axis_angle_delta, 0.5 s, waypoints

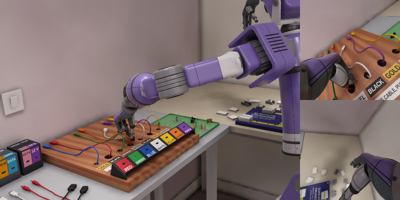R 562 -368 437, -44 18 -88, 83 -29 -47, 96, tips 15 -12 123, 21 106 124, 4 106 125, -13 107 122. L 459 459 66, -14 -10 -99, -96 -21 16, 0, tips 15 -39 124, 16 -53 126, 6 -44 66, -10 -42 59. Base. Camera -763 1141 645, 80 -52 -29, -55 -83 -5

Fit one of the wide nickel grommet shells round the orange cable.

right position: 0.0 0.0 0.0; thumb: 0.0 0.0 0.0
left position: -1.0 1.6 -0.2; rotation: -0.81 -0.58 -0.01 2.5; thumb: 0.1 -0.5 -0.2; index: 0.1 0.7 -0.2; middle: 0.0 0.0 0.0; ring: 0.0 0.0 0.0
base: 0.0 0.0 0.0
